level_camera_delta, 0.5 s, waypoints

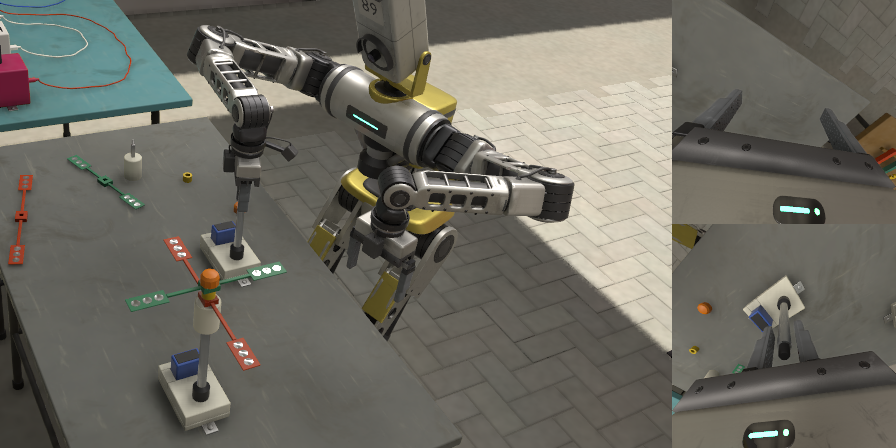R -45 991 1385, 0 100 0, 16 0 -99, 28. L 226 995 1193, 0 100 0, 73 0 -68, 110. Base. Camera 1177, 9 59 80, 99 -15 0

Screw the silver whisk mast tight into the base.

R500500500500375500500 B500500500
